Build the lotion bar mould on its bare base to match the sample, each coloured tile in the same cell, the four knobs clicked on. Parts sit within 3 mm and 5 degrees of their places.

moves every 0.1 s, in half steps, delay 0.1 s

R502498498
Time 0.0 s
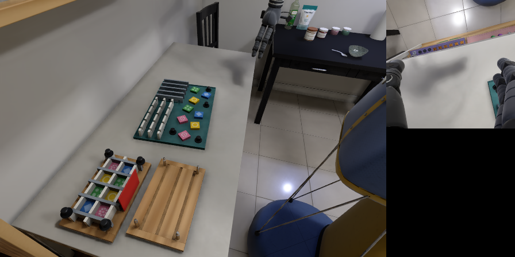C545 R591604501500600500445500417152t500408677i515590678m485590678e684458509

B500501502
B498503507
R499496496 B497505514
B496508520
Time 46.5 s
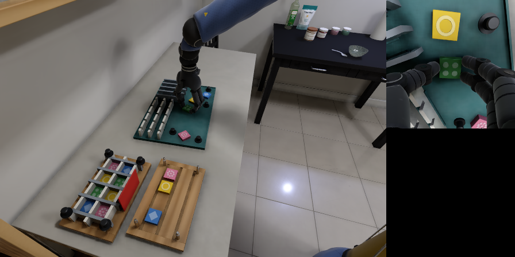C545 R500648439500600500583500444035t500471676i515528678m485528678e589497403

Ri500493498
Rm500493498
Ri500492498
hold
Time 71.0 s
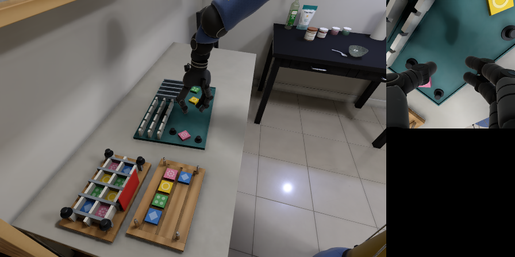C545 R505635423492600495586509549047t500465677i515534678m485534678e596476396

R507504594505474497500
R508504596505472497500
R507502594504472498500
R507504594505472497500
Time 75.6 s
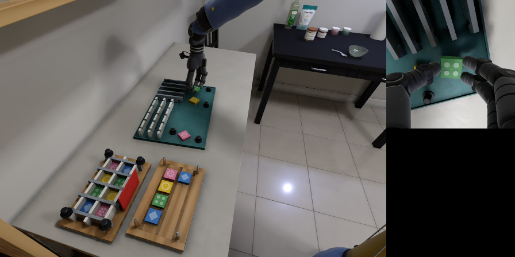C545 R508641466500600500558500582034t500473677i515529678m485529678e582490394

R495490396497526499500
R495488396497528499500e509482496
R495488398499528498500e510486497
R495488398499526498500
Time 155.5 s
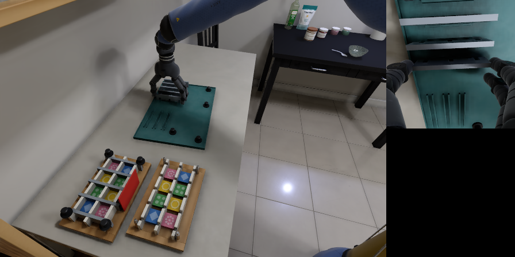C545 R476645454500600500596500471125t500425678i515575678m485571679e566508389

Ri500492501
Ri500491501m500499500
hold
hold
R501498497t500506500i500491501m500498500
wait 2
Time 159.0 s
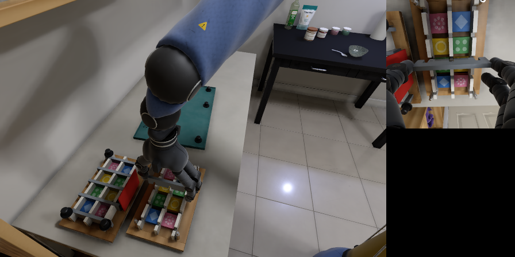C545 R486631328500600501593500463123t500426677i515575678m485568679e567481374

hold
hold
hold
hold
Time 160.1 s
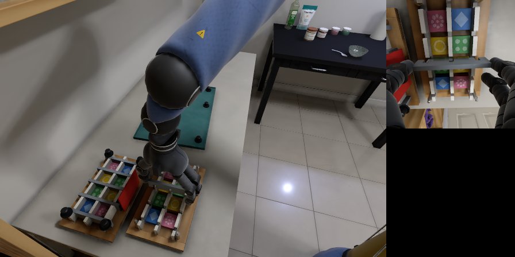C545 R486633327500600500593500463123t500426677i515575678m485568679e566483374

R503500501
R503506501499502503500
R503510501
R503512501
R502514499
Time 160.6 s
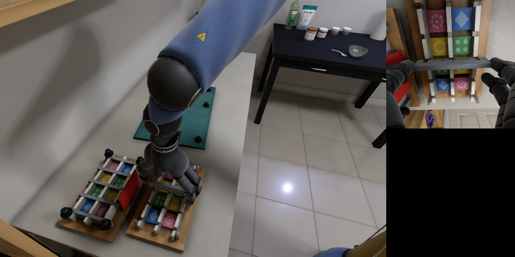C545 R486635327499600500593501462123t500426677i515575678m485568679e566484375

R502514499
R503510501
R503506501
R503502501
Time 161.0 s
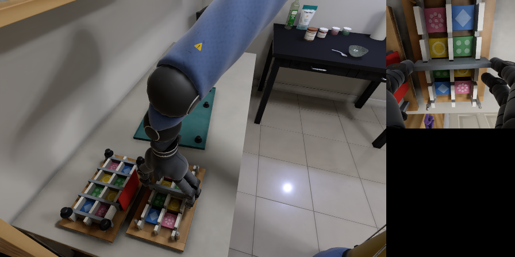C545 R486639327499600500593501463123t500426677i515575678m485568679e564487375

R503502501
R502502499
hold
hold
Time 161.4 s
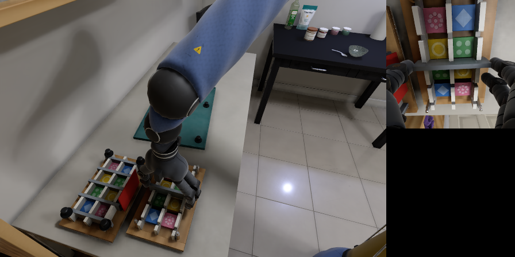C545 R486640327499600500593501463123t500426677i515575678m485568679e564488375

hold
R503498501i500490502
R503500501
R503502501
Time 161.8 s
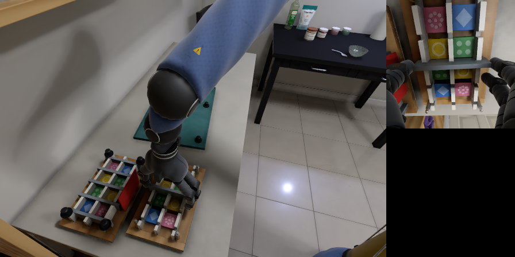C545 R486640327499600500593501463123t500426677i515575678m485568679e564488375

R503502501500502500500
R503502501
R502502499
R502504499
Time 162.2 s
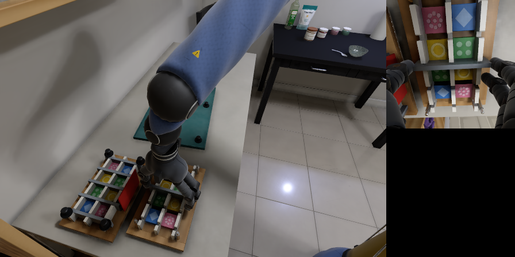C545 R486641327499600500592501462123t500426677i515575678m485568679e563488375

R503504501
R503504501
R503502501
hold
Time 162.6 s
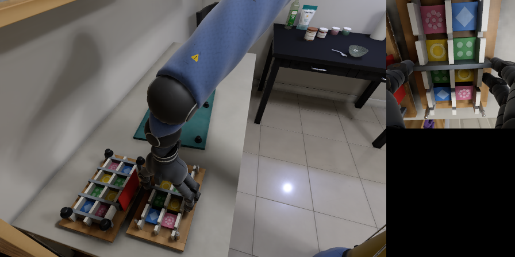C545 R486643327499600500592501462123t500426677i515575678m485568679e562490375

hold
hold
R502496499t500504501i500492501
Rt500501500i500497500
Rt500499500i500501500m500501500
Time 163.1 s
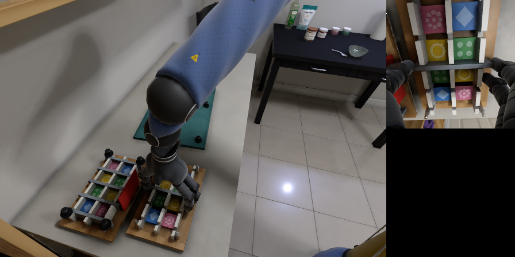C545 R486643327499600500592501462124t500426677i515575678m485568679e562490375

Rt500498500i500502500m500503500
Rt500497500i500503500m500504500
Rt500496500i500504500m500505500
Rt500494500i500505500m500509499
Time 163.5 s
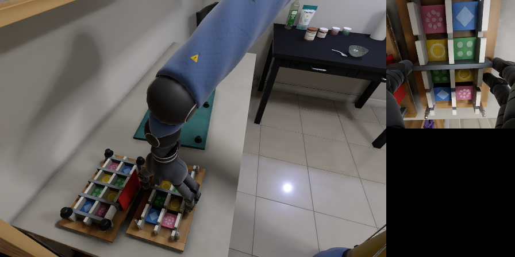C545 R486643327499600500592501462130t500423676i515578677m485571679e562490375

Ri500502500m500508499
Ri500500501m500506499
Rm500503499
hold
hold
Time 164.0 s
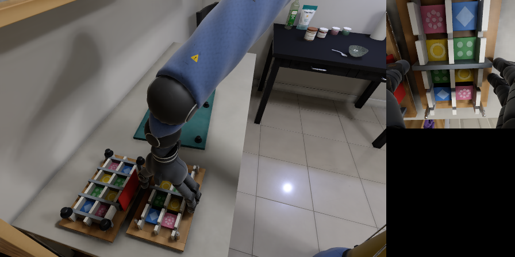C545 R486643327499600500592501462141t500417676i515581678m485581678e562490375

Rm500501500
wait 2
R504470503
R503446510
R502436528
R501444548t500499500i500501500m500501500
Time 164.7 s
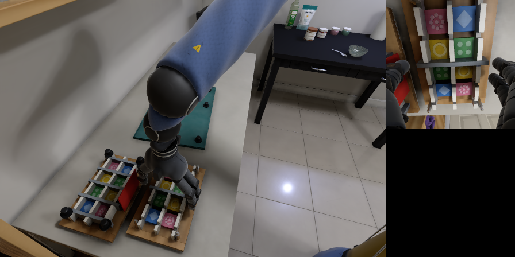C545 R486637328499600500592501462141t500417676i515581678m485581678e565486375

R497464572499498498500
R496484593
R495496605500498500500
R496498606
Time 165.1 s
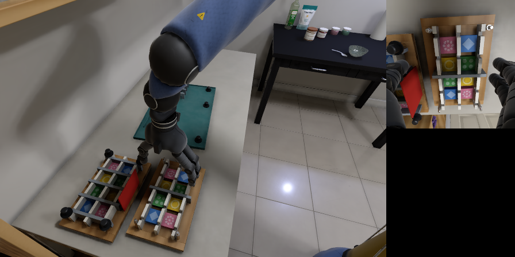C545 R485630347500600500593500463144t500416676i515582678m485582678e573478378

R497498606500498500500
R496498606
R496498604501498502500
R496498604503496501500
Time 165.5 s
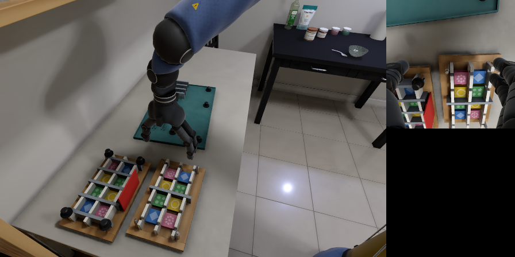C545 R484630367500600499593500464144t500416676i515582678m485582678e576478381

R495498605
R496500606
R497500606501498502500
R497500606
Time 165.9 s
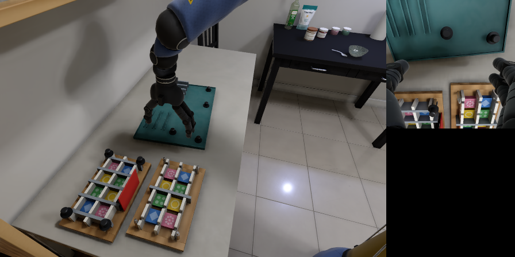C545 R482631394500600500594500466144t500416676i515582678m485582678e577479383

R496498602501498502500
R494498603
R495500605502498499500
R496500606
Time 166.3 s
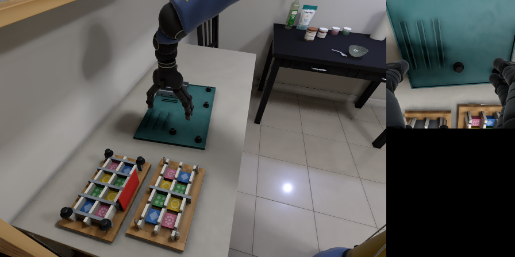C545 R481631417500600499595500468144t500416676i515582678m485582678e575485385

R496500604501498502500
R496500602501496502500
R496498602
R497500599503498501500
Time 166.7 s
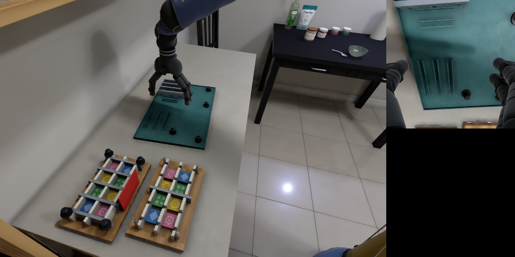C545 R479631438500600499595499470144t500416676i515582678m485582678e573491387

R496500593
R497500577
R500508551
R500516524
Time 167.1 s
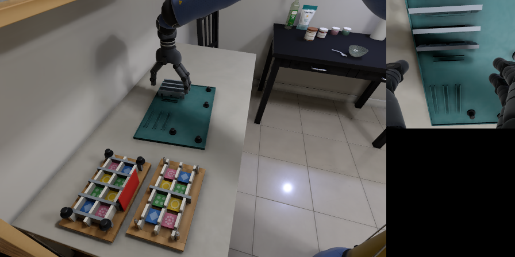C545 R478632459501600499596499471144t500416676i515582678m485582678e569502389

R501512506
hold
hold
hold
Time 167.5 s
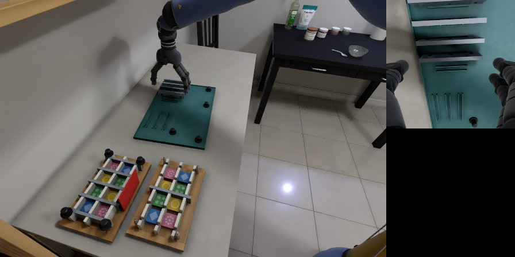C545 R478635462500600500596500471144t500416676i515582678m485582678e568506390

hold
R502498499500498500500
R502506499
R504518498
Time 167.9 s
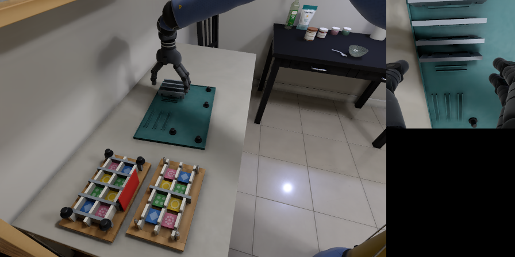C545 R478635463500600500596500472144t500416676i515582678m485582678e568506390

R503528496
R501530497
R502528499501500502500
R502522499
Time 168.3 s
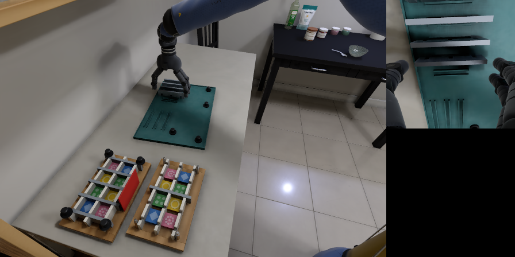C545 R478642462500600500596500472144t500416676i515582678m485582678e567510391

R503514496
hold
hold
Rt500505500i500496500m500495500
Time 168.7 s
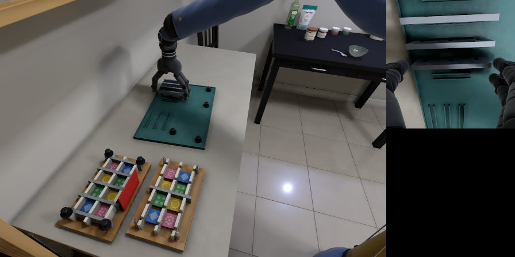C545 R478645462500600500596500472144t500416676i515582678m485582678e567512392

Rt500513500i500488500m500488500
R503498501m500488500
Rt500499500i500501500m500500501
Rt500500501i500499501m500501501
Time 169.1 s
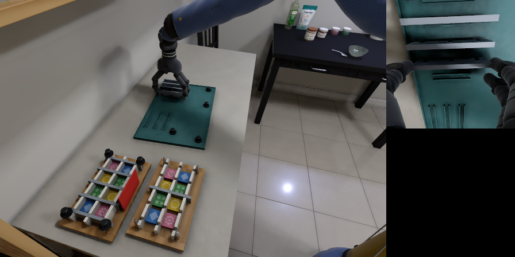C545 R478645462500600500596500472126t500425676i515575678m485571678e567512392

Rt500503502i500496502m500499501
Rt500507501i500494501m500495500
Rt500507501i500494501m500495500
hold
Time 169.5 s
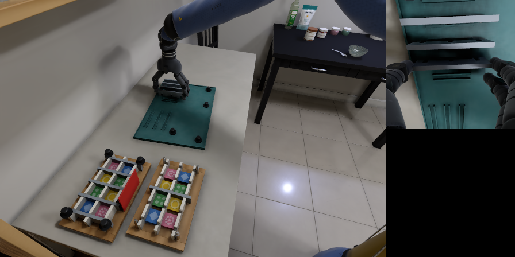C545 R478645462500600500596500472125t500426677i515576679m485571679e567512392

Ri500492501m500497501
Rm500498500
hold
Rt500506501i500491501m500499500
R503496496
R502496495
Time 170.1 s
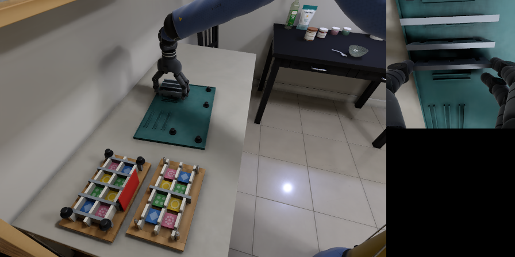C545 R478645462500600500596500472123t500426677i515575678m485567679e567512392

hold
hold
hold
R503478492
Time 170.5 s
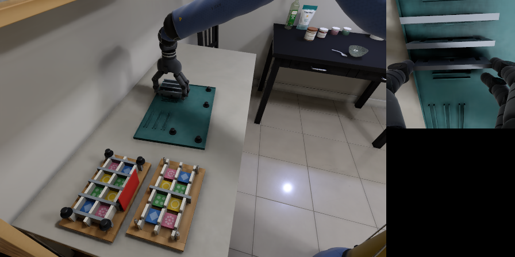C545 R478645462500600500596500472123t500426677i515575678m485567679e567512392

R505460482
R507458459
R510470433500502500500
R511482413
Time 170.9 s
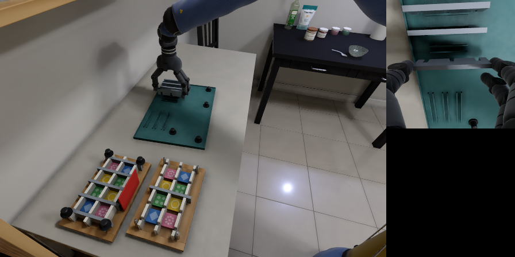C545 R479638453499600501596501471123t500426677i515575678m485567679e570501390

R511486399499502498500e509468491
R512486395
R512486395497502499500
R512486395
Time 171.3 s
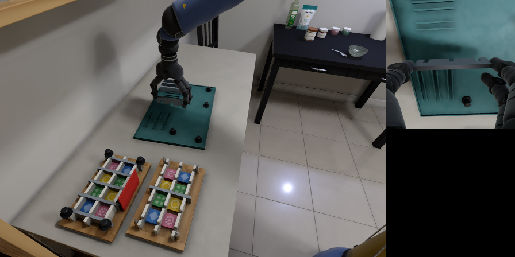C545 R481636433499600501595501470123t500426677i515575678m485567679e573492388

R512486395499502498500
R512486396
R512488396497502499500
R512486395498504501500
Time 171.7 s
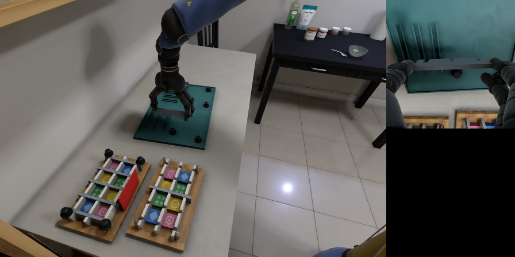C545 R483634410500600501595501469123t500426677i515575678m485567679e577483386

R513486394
R512486396499502498500
R512486396
R512488395497502499500
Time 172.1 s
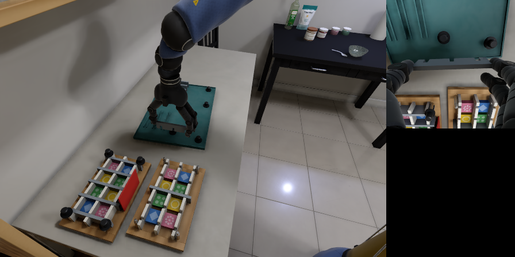C545 R486631384499600501594501467123t500426677i515575678m485567679e579477383

R512488395
R513486394499502498500
R513486394
R513488394497502499500
